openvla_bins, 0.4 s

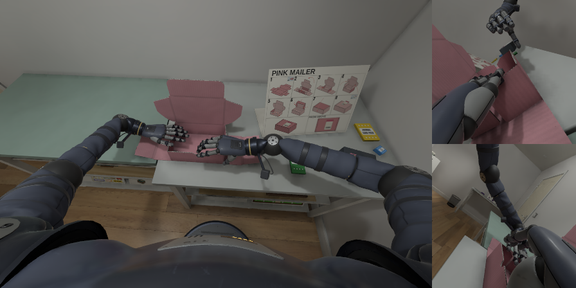R -13 55 614, -58 40 71, -81 -36 -46, 96, tips 15 -12 122, 21 104 125, 4 106 126, -13 107 122, -28 103 103. L -210 9 760, 46 56 69, -88 23 41, 29, tips 55 -103 74, 26 -141 100, 4 -153 102, -17 -145 97, -40 -124 84. Base. Head 4 58. Camera 1458, 0 -53 -85

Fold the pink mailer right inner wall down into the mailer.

196 115 138 127 153 112 255 128 128 128 128 128 128 128 128 128 128 128 128 128 128 128 128 128 128 128 128 128 91 125 127 129 128 128 128 128 128 128 128 128 128 128 129 129 128 128 128 128 128
